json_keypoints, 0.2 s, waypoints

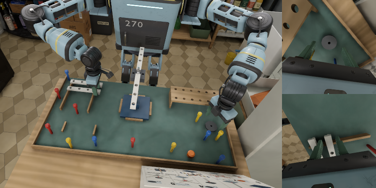R 409 -205 889, 0 0 -100, 100 0 0, 40. L 537 376 904, 0 0 -100, 87 50 0, 79. Base. Camera 1061 30 1630, -66 -1 -75, -8 99 7
{"right": {"points": [408.6, -204.9, 1009.2, 379.0, -204.9, 889.1, 438.7, -204.9, 889.3]}, "left": {"points": [537.2, 376.4, 1024.1, 579.7, 400.9, 903.8, 493.8, 351.1, 904.3]}, "base": [0.0, 0.0, 0.000]}

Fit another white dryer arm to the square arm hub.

{"right": {"points": [408.5, -205.0, 1006.1, 394.0, -204.8, 886.0, 423.7, -204.8, 886.1]}, "left": {"points": [537.2, 376.5, 1024.1, 579.7, 400.9, 903.8, 493.8, 351.1, 904.3]}, "base": [0.0, -0.1, 0.000]}
